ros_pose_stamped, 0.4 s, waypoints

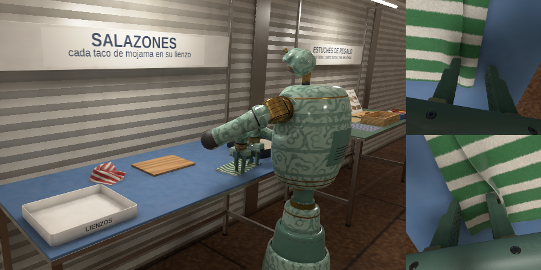R 359 -48 24, -5 0 -100, 100 2 -5, 32. L 320 128 27, 0 0 -100, -100 -3 0, 32. Base. Camera -795 1474 643, 70 -67 -24, -69 -73 2
right_pose: {position: {x: 0.3587, y: -0.0480, z: 0.0238}, orientation: {x: -0.701, y: -0.713, z: 0.019, w: 0.017}}
right_gripper: {position: 0.0322}
left_pose: {position: {x: 0.3198, y: 0.1278, z: 0.0266}, orientation: {x: -0.716, y: 0.698, z: -0.001, w: 0.002}}
left_gripper: {position: 0.0323}
base: {forward: 0.0000, left: 0.0000, turn_left: 0.000}

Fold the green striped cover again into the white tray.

right_pose: {position: {x: 0.3315, y: -0.0497, z: 0.0315}, orientation: {x: -0.701, y: -0.713, z: 0.002, w: 0.000}}
left_pose: {position: {x: 0.3197, y: 0.1276, z: 0.0267}, orientation: {x: -0.716, y: 0.698, z: -0.001, w: 0.002}}
base: {forward: 0.0000, left: -0.0002, turn_left: 0.000}
